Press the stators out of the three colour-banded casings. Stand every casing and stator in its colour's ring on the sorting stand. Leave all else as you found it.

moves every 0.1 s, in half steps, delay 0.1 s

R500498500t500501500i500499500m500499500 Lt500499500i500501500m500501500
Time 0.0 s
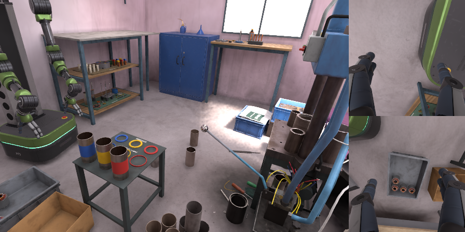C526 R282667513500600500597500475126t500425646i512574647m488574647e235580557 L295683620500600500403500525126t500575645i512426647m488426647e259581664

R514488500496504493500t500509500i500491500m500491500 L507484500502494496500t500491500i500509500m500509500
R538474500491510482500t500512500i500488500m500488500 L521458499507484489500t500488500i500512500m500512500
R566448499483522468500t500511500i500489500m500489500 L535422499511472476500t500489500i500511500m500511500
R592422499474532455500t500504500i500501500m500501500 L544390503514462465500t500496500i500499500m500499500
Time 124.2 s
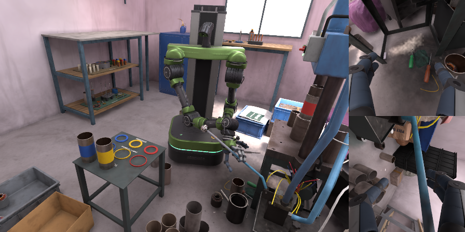C526 R584668456516532407541412476080t500451646i512548646m488548647e534662570 L626709539574559467443528422121t500570645i512431647m488431647e625670651

R465572520
R468570517
R472566513m500496501
R480552510m500494501
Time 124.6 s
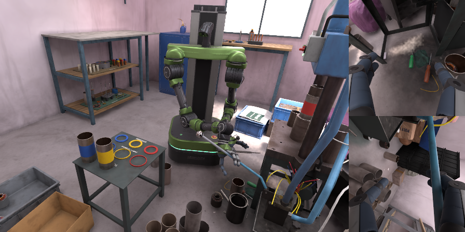C526 R579677459516532407541412477083t500451646i512549646m488552646e529666575 L626709539574559467443528422121t500570645i512431647m488431647e625670651

Ri500496501m500493502
Ri500494501m500491502
R490522504i500492501
Ri500490501m500489502
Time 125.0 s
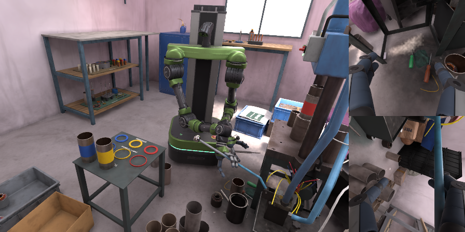C526 R578681460515532407541412476086t500451646i512554646m488553646e528668577 L626709539574559467443527422121t500570645i512431647m488431647e625670651

Ri500489501m500489502
Ri500488501m500488502
Ri500488502
Ri500488501m500489501
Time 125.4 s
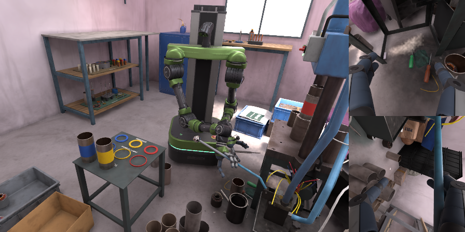C526 R578681461515533407541412476084t500451646i512553646m488551646e528668577 L626709539574559467443527422121t500570645i512431647m488431647e625670651

Ri500487501
hold
Ri500487501
Ri500487501
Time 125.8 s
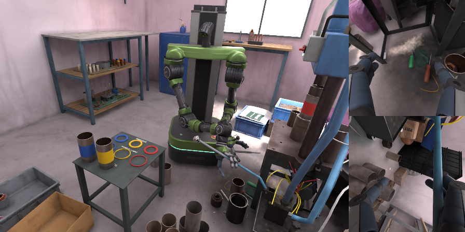C526 R578681461515532407541412476081t500451646i512551646m488547646e528668577 L626709539574559467443527422121t500570645i512431647m488431647e625670651

R491522501i500486501
Ri500486501
Ri500486501
Ri500485501
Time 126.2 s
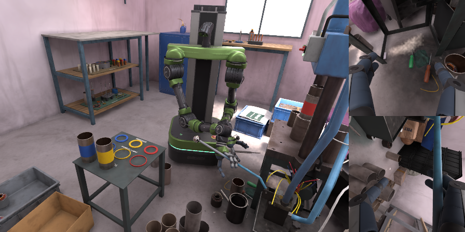C526 R578681461515532407541412476080t500451646i512550646m488546646e528668577 L626709539574559467443527422121t500570645i512431647m488431647e625670651

Rm500494502
hold
Ri500485501
Rm500494501
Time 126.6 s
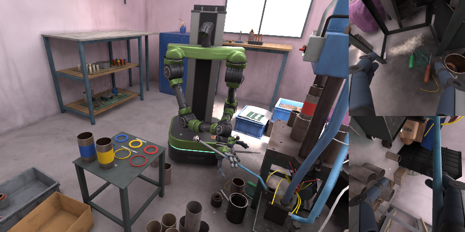C526 R578681461515532407541412476080t500451646i512549646m488547647e528668577 L626709539574559467443527422121t500570645i512431647m488431647e625670651

hold
Ri500485500m500494500
hold
Ri500484500
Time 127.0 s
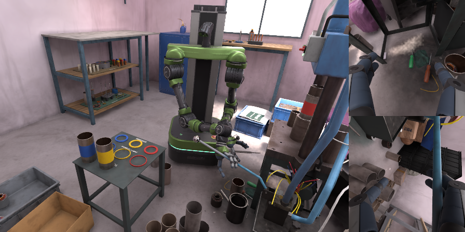C526 R578681461515532407541412476080t500451646i512549646m488547647e528668577 L626709539574559467443527422121t500570645i512431647m488431647e625670651

hold
Ri500485501m500496501
hold
Rm500497501
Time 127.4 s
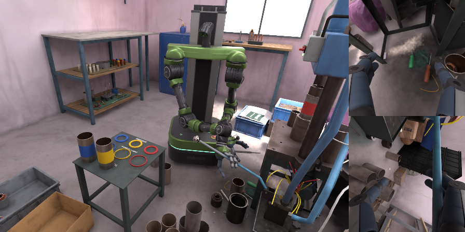C526 R578681460515532407540412476079t500451646i512548646m488546647e528668577 L626709539574559467443527422121t500570645i512431647m488431647e625670651

Rm500497500
hold
hold
Ri500484501
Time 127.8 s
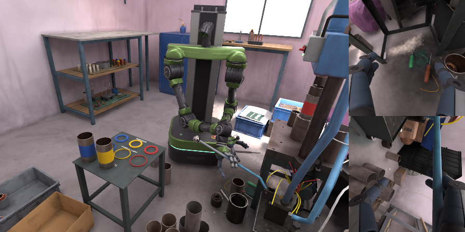C526 R578681461515532407540412476080t500451646i512549646m488547647e528668577 L626709539574559467443527422121t500570645i512431647m488431647e625670651

hold
Rm500497501
hold
Ri500483501
